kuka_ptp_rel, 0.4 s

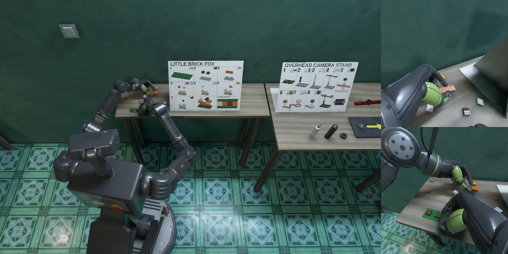R joints 51 14 -42 92 48 -68 54, 554 55 793, -11 64 -76, 99 16 -1, 8, tips 16 31 123, 16 63 125, 6 43 72, -10 41 64, -21 39 58. L joints 62 8 -30 60 51 -62 35, 689 11 810, -1 -67 -74, -100 2 -1, 4, tips 16 -33 123, 16 -60 124, 6 -44 69, -10 -40 62, -21 -40 56. Torso joints 221. Base. Camera -354 -431 2108, 54 10 -84, 19 -98 0

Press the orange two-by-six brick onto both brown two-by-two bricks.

R: GRIP(0.0)
R: SET_thumb({thumb_x 0.6, thumb_y 2.4, thumb_z -0.1})
R: SET_index({index_x 0.7, index_y -1.6, index_z -0.2})
R: SET_middle({middle_x 0.1, middle_y 0.1, middle_z -2.7})
R: SET_ring({ring_x 0.1, ring_y -0.1, ring_z -3.2})
R: SET_little({little_x -0.2, little_y 1.0, little_z -2.2})
L: PTP_REL {A1 -7.03, A2 10.69, A3 4.12, A4 17.55, A5 1.36, A6 -6.43, A7 4.66}
L: GRIP(0.0)
L: SET_thumb({thumb_x 0.5, thumb_y 0.7, thumb_z 0.6})
L: SET_index({index_x 0.2, index_y -0.6, index_z 0.4})
L: SET_middle({middle_x 0.1, middle_y -0.1, middle_z -2.7})
L: SET_ring({ring_x 0.2, ring_y -1.0, ring_z -2.0})
L: SET_little({little_x -0.6, little_y 0.0, little_z -2.4})
